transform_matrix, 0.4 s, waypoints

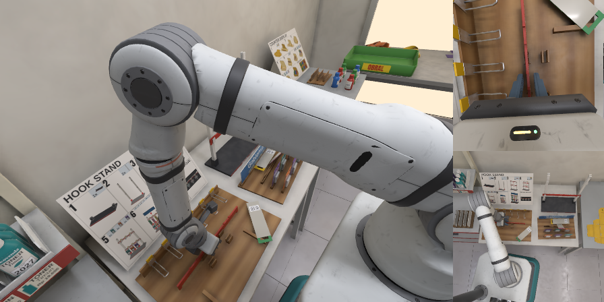R 459 139 753, 6 -37 -93, -99 -14 0, 22. Base. Camera 155 319 1415, 56 -53 -64, -73 -68 -8
matrix: 0.131 -0.990 0.058 0.459 -0.918 -0.143 -0.369 0.139 0.374 -0.005 -0.928 0.753; gripper: 0.022
base: 0.000 0.000 0.000

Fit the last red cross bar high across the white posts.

matrix: 0.131 -0.990 0.058 0.459 -0.918 -0.143 -0.369 0.139 0.373 -0.005 -0.928 0.753; gripper: 0.000
